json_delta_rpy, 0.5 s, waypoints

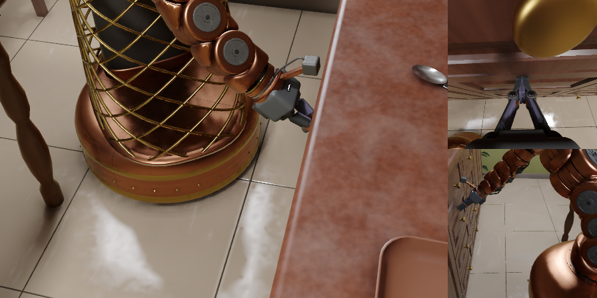R 710 130 650, 44 62 -65, 81 -58 0, 0. Camera 1355 -260 1419, -65 20 -74, 35 94 -5

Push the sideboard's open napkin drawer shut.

{"arm": {"position": {"x": 0.1, "y": 0.8, "z": -0.1}, "rotation": {"roll": 0.2, "pitch": -0.1, "yaw": 0.0}}}
